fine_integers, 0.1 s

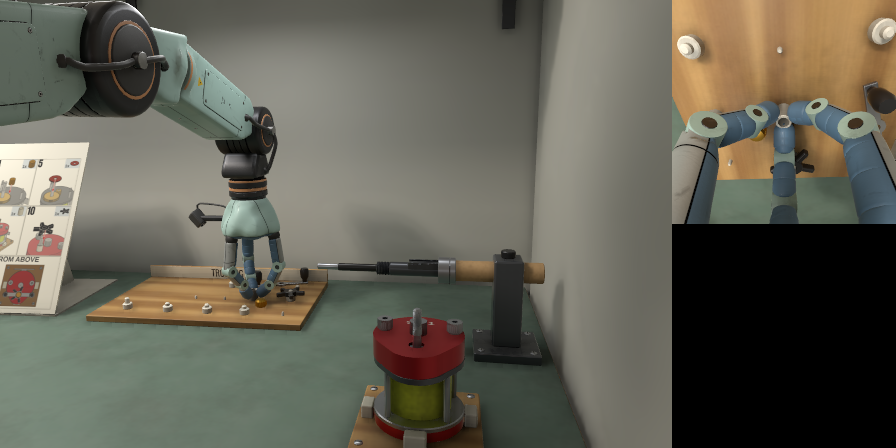R 663 158 31, 0 0 -100, 97 -24 0, 8, tips 0 -13 146, 11 6 146, -10 6 146. Base. Camera -31 -373 309, 86 47 -20, 47 -88 -3
66332,15775,3080,24728,19333,49,838,0,-1279,14629,1089,574,14573,-978,600,14605,0,0,0

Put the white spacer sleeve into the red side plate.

66331,15775,3433,24726,19333,53,0,0,-713,14331,337,187,14153,-255,153,14175,-2,-1,0
